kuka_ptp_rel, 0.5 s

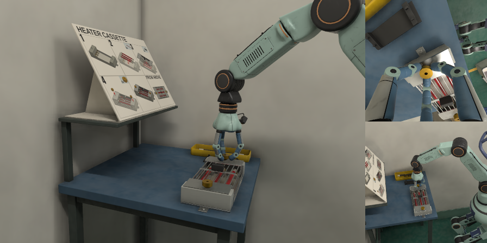R joints 17 21 95 4 53 -147, 471 -145 67, 0 0 -100, -61 79 0, 25, tips 0 -20 146, 18 10 146, -17 12 147. Torso joints 155. Base. Camera 215 718 345, 43 -88 -18, -90 -44 3

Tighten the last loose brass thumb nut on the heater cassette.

PTP_REL {A1 -0.08, A2 0.07, A3 -0.18, A4 -0.43, A5 0.21, A6 64.46}
GRIP(7.3)
SET_thumb({thumb_x 0.0, thumb_y 7.4, thumb_z -3.1})
SET_index({index_x -9.1, index_y -5.5, index_z -5.1})
SET_middle({middle_x 9.1, middle_y -5.5, middle_z -4.9})
